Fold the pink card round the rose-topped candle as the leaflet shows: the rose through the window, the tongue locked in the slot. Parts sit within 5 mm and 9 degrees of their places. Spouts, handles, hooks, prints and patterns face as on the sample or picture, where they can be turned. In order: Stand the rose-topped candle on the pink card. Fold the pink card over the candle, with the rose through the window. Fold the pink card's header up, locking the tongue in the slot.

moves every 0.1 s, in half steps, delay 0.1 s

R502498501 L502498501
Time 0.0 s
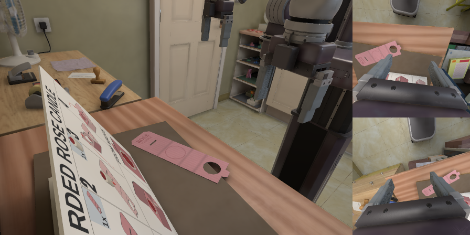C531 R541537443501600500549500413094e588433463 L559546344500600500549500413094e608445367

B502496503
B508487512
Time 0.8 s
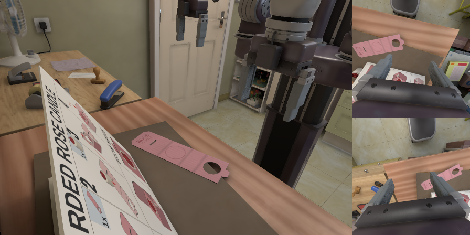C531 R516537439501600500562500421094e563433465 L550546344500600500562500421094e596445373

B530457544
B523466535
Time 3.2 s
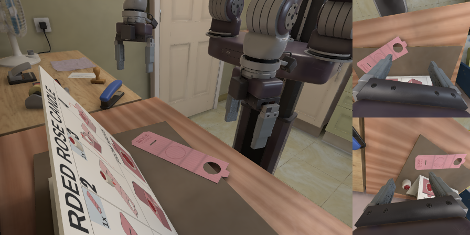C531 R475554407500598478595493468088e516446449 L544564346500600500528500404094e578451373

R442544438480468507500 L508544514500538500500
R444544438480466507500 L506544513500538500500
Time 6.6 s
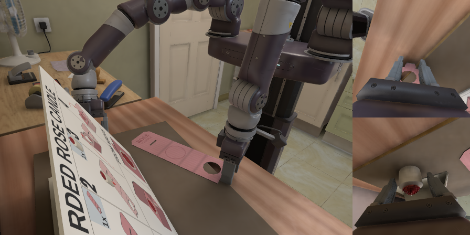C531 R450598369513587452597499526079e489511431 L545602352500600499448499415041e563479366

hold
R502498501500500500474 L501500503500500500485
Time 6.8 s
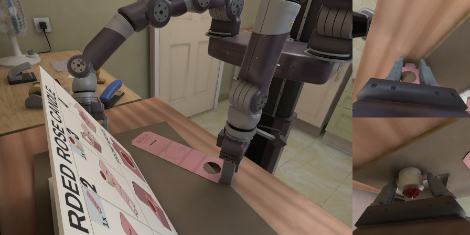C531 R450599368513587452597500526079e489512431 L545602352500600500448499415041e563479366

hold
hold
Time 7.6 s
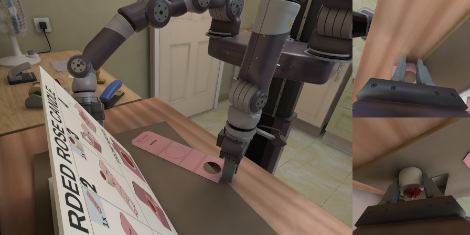C531 R449599368513587452597499526056e489512431 L545602353500600499448499415028e563479366

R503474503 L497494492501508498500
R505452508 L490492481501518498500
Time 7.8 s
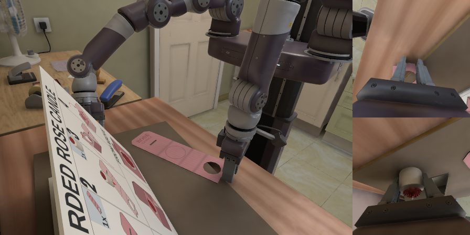C531 R450599368513587452597499526056e489512431 L545602353500600499448499415028e563479366

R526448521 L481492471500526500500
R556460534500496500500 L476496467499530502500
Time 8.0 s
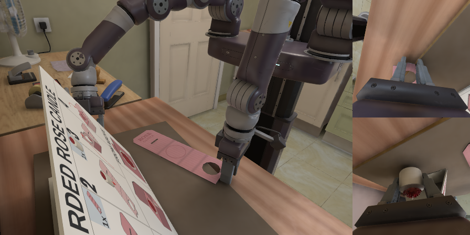C531 R450594369513587452597500526057e489507431 L543602350501600500441500419028e563479365

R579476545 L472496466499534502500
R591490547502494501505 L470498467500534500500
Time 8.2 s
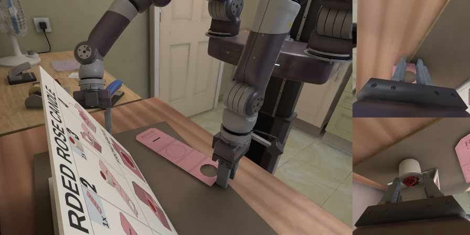C531 R456590373513586451596501527053e491497432 L540601346500600500432500426028e563480364

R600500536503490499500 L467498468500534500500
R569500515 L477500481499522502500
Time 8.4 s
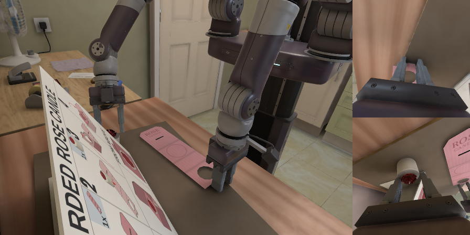C531 R466590378513587452596501528052e494489434 L537601343501600500424500435028e562482363

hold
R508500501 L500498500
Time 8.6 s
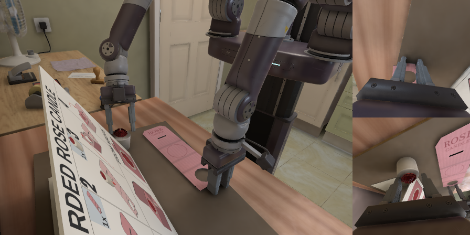C531 R471590379515587452595501531053e497486434 L535601341500600500419500441028e562484363

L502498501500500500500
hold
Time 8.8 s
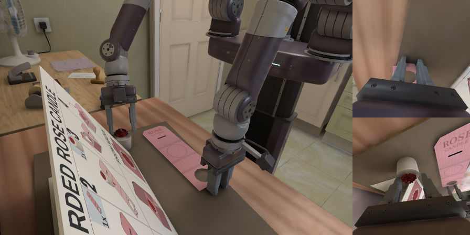C531 R472590379515587453595500531053e497486434 L535601341500600500419500441028e562484363

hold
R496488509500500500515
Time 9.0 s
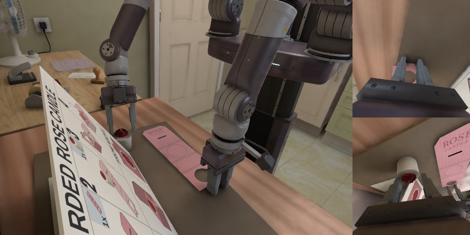C531 R472590379516587453595500531053e498486433 L535601341500600500419500441028e562484363

R490480520500500500527
R487476523
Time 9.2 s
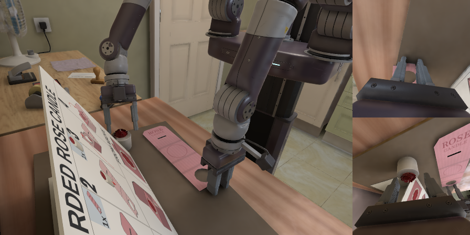C531 R471588380516587453595500531078e497485434 L535601341500600500419500441028e562484363

R488480521
R493486512
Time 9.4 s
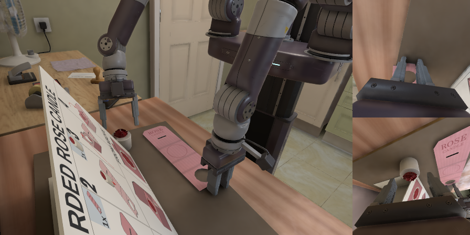C531 R469586382515587453595500531080e497483436 L535601341500600500419500441028e562484363

hold
hold
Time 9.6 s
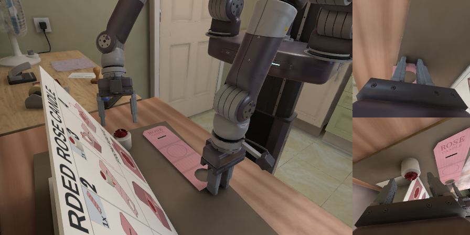C531 R468585383516587453595500531080e496482437 L535601341500600500419500441028e562484363

hold
hold
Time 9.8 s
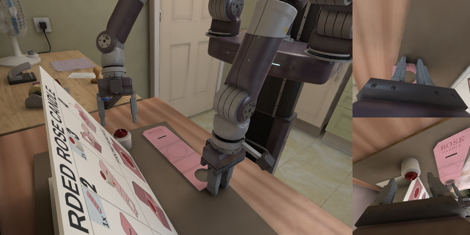C531 R469585383516587453595500531080e496482437 L535601341500600500419500441028e562484363

R504516495
R506534489
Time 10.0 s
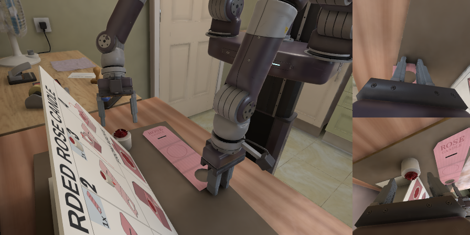C531 R468585383516587453595500531080e496482437 L535601341500600500419500441028e562484363

R508546486
R506546483
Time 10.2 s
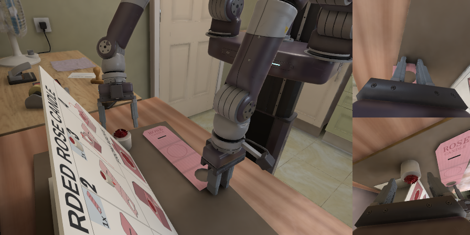C531 R469590381516587453595500531080e496486435 L535601341500600500419500441028e562484363

R508544484
R507538488
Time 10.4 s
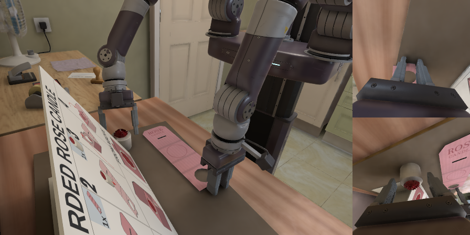C531 R470595380516587453595499531080e496490434 L535601341500600500419500441028e562484363

R505522493
hold
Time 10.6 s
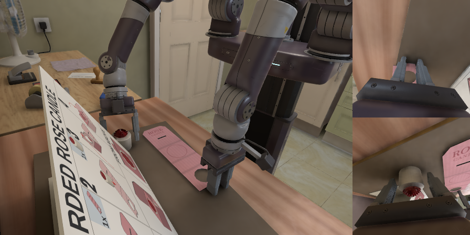C531 R470599378516587453595499531080e495494433 L535601341500600500419500441028e562484363

hold
R501496503500500500474
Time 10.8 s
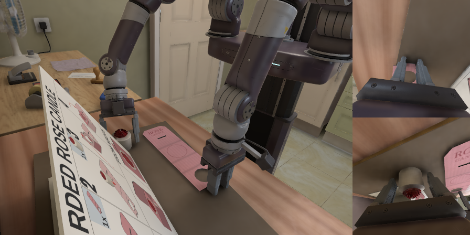C531 R470600378516587453595500531080e495495432 L535601341500600500419500441028e562484363

hold
R502498501
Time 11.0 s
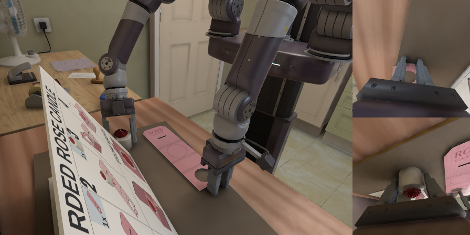C531 R470599378516587453595500531057e495495432 L535601341500600500419500441028e562484363

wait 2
R504498501499500502495
hold
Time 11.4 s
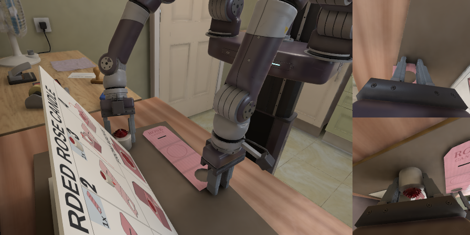C531 R470599378516587453595500531057e495495432 L535601341500600500419500441028e562484363

hold
hold
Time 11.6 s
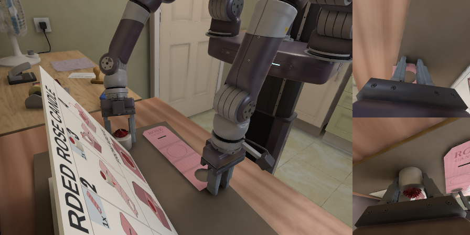C531 R470599378515587453595500531057e496495432 L535601341500600500419500441028e562484363

R503476503 L495494496500506500500
R507452509 L488490491500514500500
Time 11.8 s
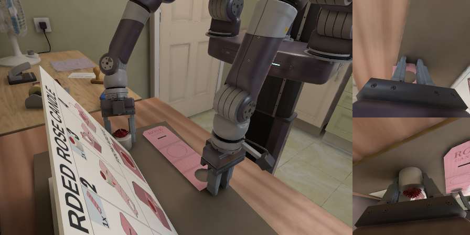C531 R470599378515587453595500531057e496495432 L535601341500600500419500441028e562484363

R528448521 L485494490500516500500
R556462532501496498500 L488502491500514500500
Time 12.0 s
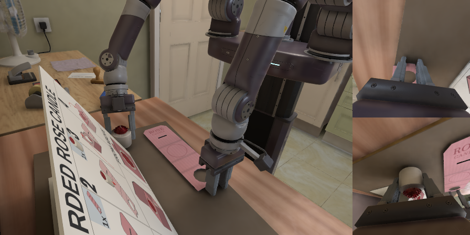C531 R470595379515587453595501531057e496491433 L533601340500600500417500445028e562484363

R581478522501492498500 L493504495
R596488500500486500500
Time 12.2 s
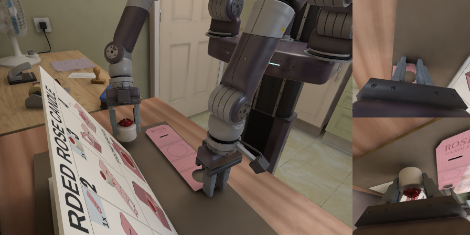C531 R475591382515587453595500532057e499485435 L532601339501600500414500449028e561485362

R605494478500482500500
R604496462501480498500
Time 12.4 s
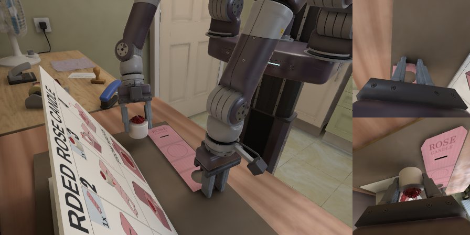C531 R485590383517587453593501535057e504481434 L531601339501600500413500450028e561486362

R598500460501480498500
R587508467500484500500
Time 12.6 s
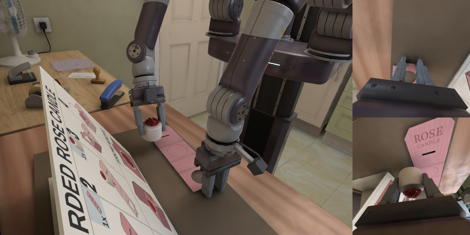C531 R495590379520587455591500542057e509480431 L531601339500600500413500450028e561486362

R569520481498488499500
R550526493
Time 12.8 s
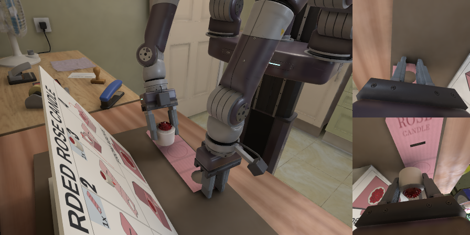C531 R505591375523587457588500547057e513480428 L531601339500600500413500450028e561486362

R526518499
hold
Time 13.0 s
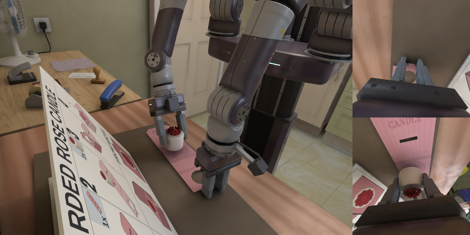C531 R510593374525587457587500550057e516483427 L531601339500600500413500450028e561486362

hold
R501498503
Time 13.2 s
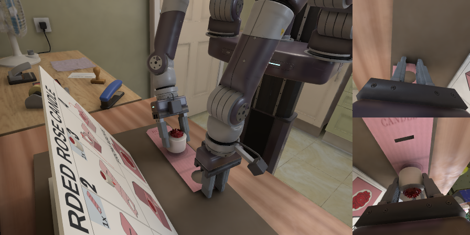C531 R511594374525587457587500550057e516483426 L531601339500600500413500450028e561486362

R504500501
R507508503
R509514504
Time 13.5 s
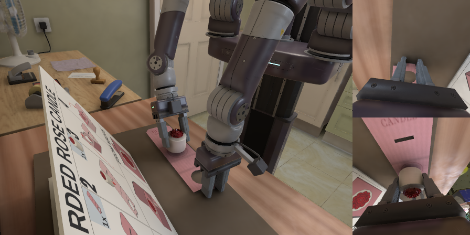C531 R511595374525587457587500550057e516483426 L531601339500600500413500450028e561486362

R507514503
R506512502500500500516
